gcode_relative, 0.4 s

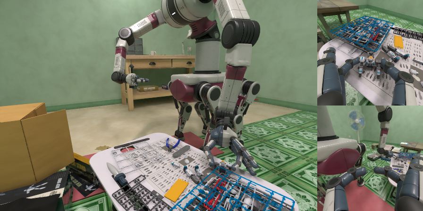R 464 -35 529, -60 79 -7, 79 61 5, 15, tips 0 -17 129, 23 99 132, 0 15 130, -23 99 132. L 424 550 298, 64 63 -43, 70 -71 -2, 46, tips 0 34 145, 23 -86 142, 0 -31 147, -23 -88 140. Camera 788 868 608, -39 -89 -24, -91 41 -3

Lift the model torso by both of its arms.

T1 G91 G1 X14.5 Y39.7 Z-11.4 A-6.3 B-1.1 C-6.2 S14.3
T2 G91 G1 X7.8 Y-24.9 Z42.2 A1.0 B0.7 C-4.0 S31.8
T2 M100 (ring) 0.0 4.3 2.5
